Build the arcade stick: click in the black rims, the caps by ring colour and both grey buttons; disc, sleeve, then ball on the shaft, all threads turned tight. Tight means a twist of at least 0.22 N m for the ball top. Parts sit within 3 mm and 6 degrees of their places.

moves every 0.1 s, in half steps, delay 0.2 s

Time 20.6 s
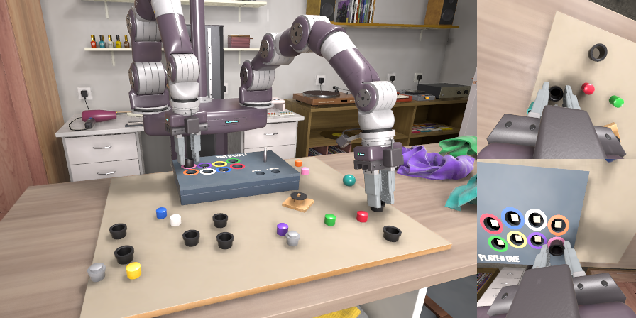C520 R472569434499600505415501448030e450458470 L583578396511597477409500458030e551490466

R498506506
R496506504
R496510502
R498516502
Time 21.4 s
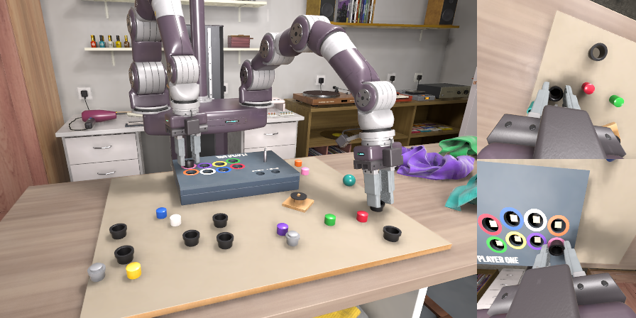C520 R472570434499600504415501448030e450458470 L583578397511597477409500458030e551491466

R498496502
R498494502
R500494502
hold
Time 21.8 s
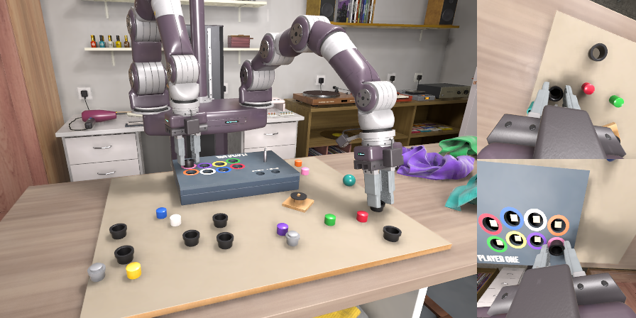C520 R472569434499600505415501448030e450458470 L583578396511597477409500458030e551490466

hold
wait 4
R498504502504500504500
R498506500510500506500
R498508500508500506500
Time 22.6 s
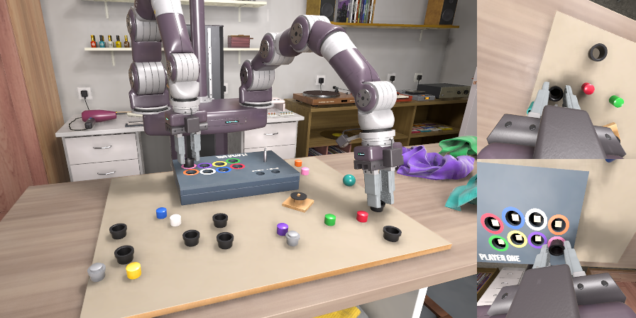C520 R472569434498600505415501448030e450458470 L583578396511597477409500458030e551490466

R500508500502500502500
R500506504
R500506506
R498506504
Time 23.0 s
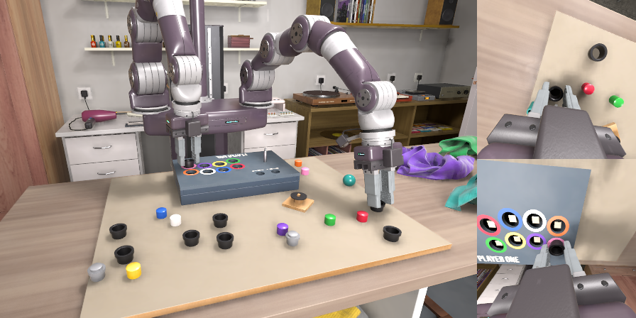C520 R472570434495599510414501448030e451459468 L583578396511597477409500458030e551490466

R496508502
R496512502
R498516502
R498518502
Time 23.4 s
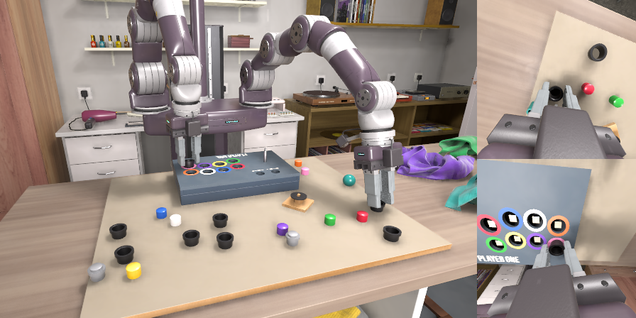C520 R472570434496599509415501448030e451459468 L583578397511597477409500458030e551490466

hold
hold
R498506502
R498498502
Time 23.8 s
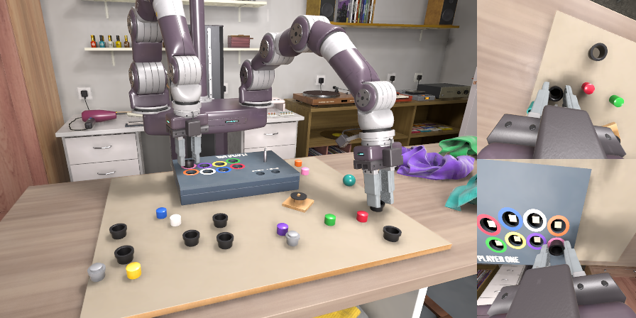C520 R472570434496600509415501448030e451459468 L583578397511597477409500458030e551491466

R498494502
hold
hold
hold
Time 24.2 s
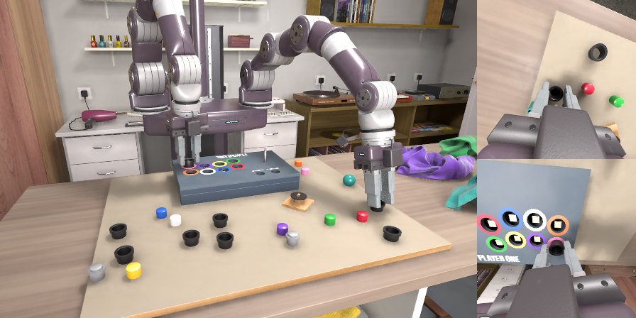C520 R472569434495599510415501448030e451459468 L583578396511597477409500458030e551490466

hold
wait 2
R500500502508500504500
R500500502516500506500
R498500502518500506500
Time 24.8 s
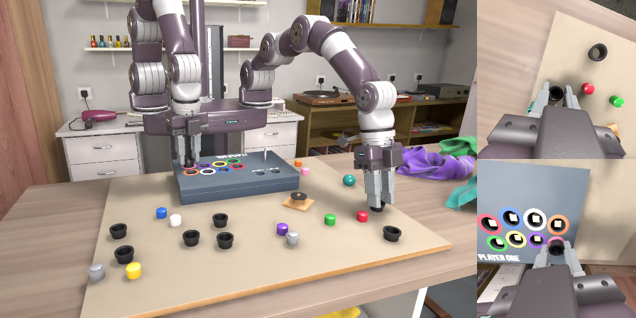C520 R472569434494599512415501448030e451459468 L583578396511597477409500458030e551490466

R498502502516500506500
R498502502510500504500
hold
hold
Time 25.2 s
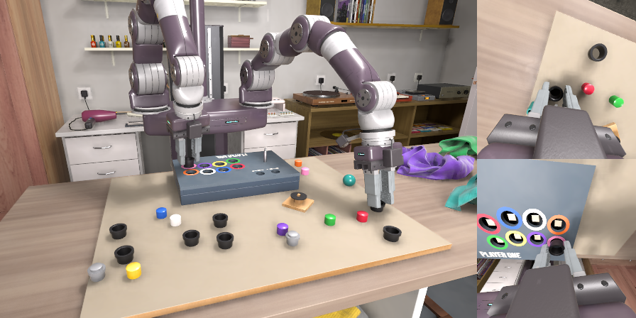C520 R472568434490597523414504448030e453462463 L583578396511597477409500458030e551490466

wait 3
R500504502
R500508502
R498510502
R498510502
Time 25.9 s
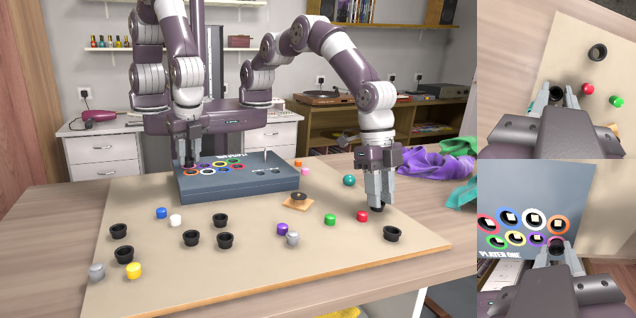C520 R472569434490597523414504448030e453463463 L583578396511597477409500458030e551490466

R498510502
R500510502
hold
hold
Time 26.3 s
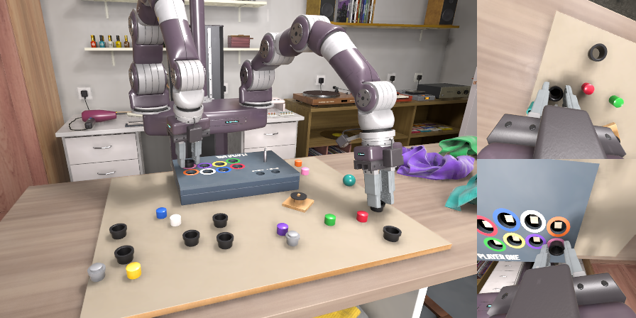C520 R471571434490597524414504448030e454464462 L583578396511597477409500458030e551490466

hold
R498502502500500500510 L490492506500502500500
R498500504500500500504 L480482511500506500500
R492492512 L464478517500510500500
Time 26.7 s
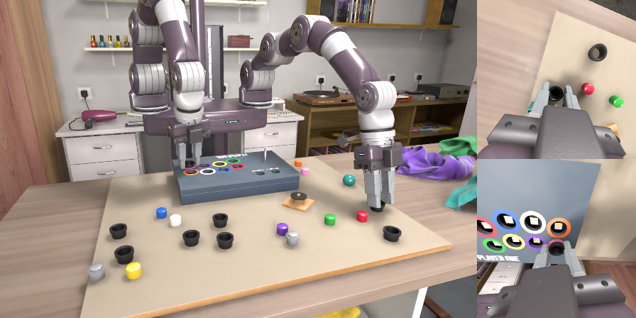C520 R472571434490597524414504448032e454464462 L582578397511597477409500458030e551489466

R486486518 L451480521500512500500
R488490514 L441480526500514500500
R496498506500500500484 L437482530500514500500
R500504502 L435482530500514500500
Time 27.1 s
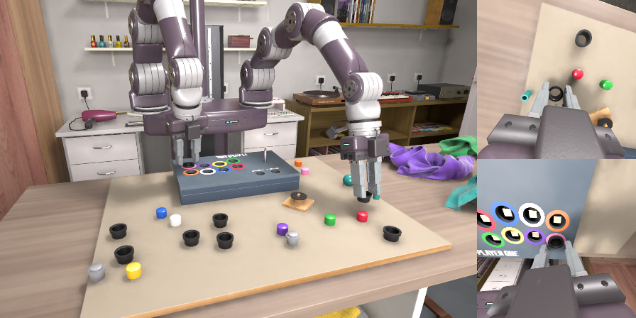C520 R470569437490597523414504448020e452461464 L570573402509596475405500468030e546480470

R500508502 L435482530502512502500
R498520504 L435482530502512502500
R496532506 L435482530500514500500
R496536506 L435484530500514500500
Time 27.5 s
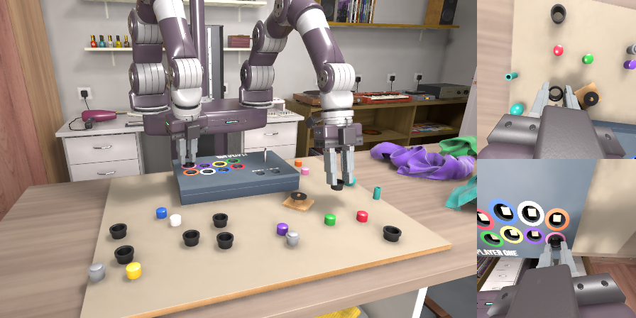C520 R470570437490597523414504448018e453462464 L558569407507597475403500476030e538471475

R494536506 L435486526502514502500
R496516504 L435490526502514502500
R498496500 L435492526502514500500
R496482488500504498500 L433492528502514500500
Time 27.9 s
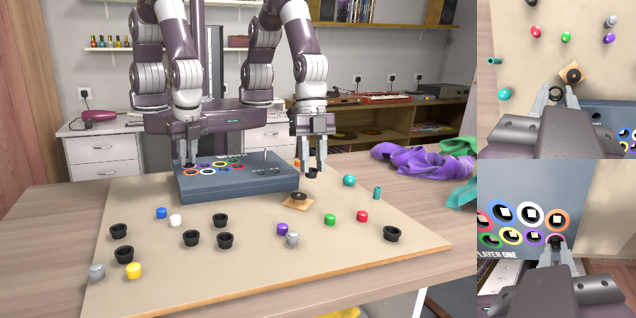C520 R470570437490597522414503448018e453462464 L544565414504596474401500486030e531465480

R493476470492508496500 L431496532500512502500
R491484446486512496500 L431498534500512502500
R486498420482516496524 L433500532500514500500
R483506404480518497500 L433502530500514500500
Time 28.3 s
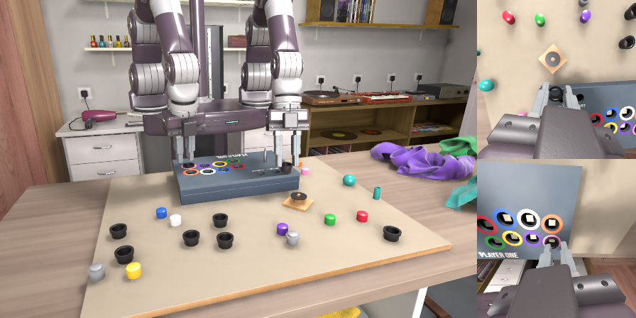C520 R469566430493598518412502453018e450461464 L530564421501597474400500496030e525461485

R483508396480518497500 L431502530502514502500
R483506394480516497500 L431500530502514502500
R483506394478516497500 L433500530500514500500
R483508394478518495500 L441502528500512500500
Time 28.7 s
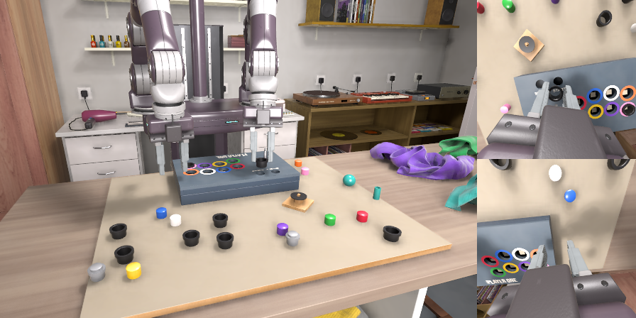C520 R465567407497600505406499465042e448466455 L515564427499597474400500507030e518458489

R483510394478518495500 L451504523500512502500
R485512394478516497500 L464508517500512502500
R485514394476518497500 L476510511500508500500
R483516394476518497500 L488508506
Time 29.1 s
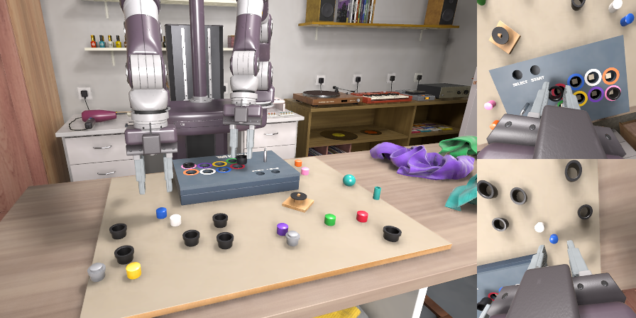C520 R461569384500600490403498478042e446473446 L505565432496597474401500516030e514457492

R483514396478516497500
R486514408478518495500 L498502502
R490512424478518495500
R493512446482514496500
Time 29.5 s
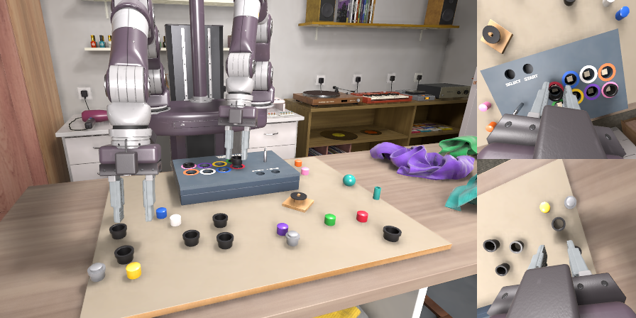C520 R458573361500597475400498492042e444485437 L503566433496597474401500517030e513457491

R495514466486508498500 L500502504
R498510484490504498500
R500504496
hold
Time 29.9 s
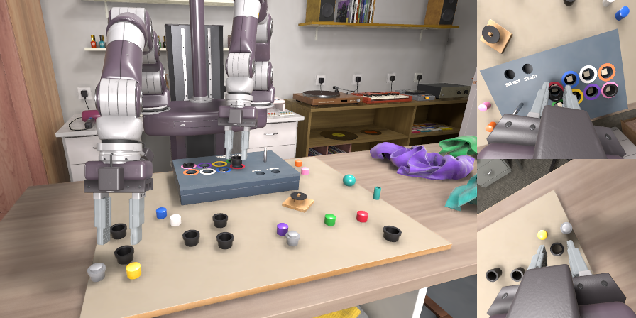C520 R456575352500594466400500499042e444490434 L503566433496597474401500517030e513457491

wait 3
L500502502
R500500506
hold
L500502502
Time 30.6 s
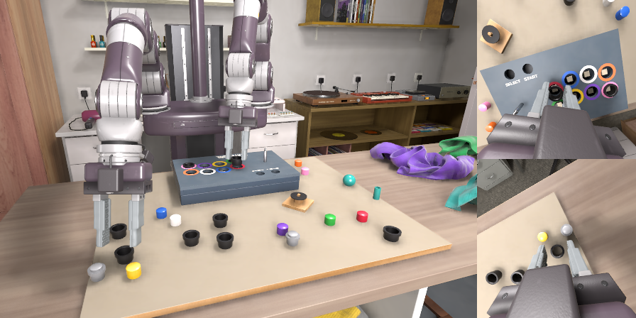C520 R457575352500594465400500499042e444490434 L503566433496597474401500517030e513458491

hold
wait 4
R502514502 L502504504
R504526502 L502506504
R502526502 L502508504
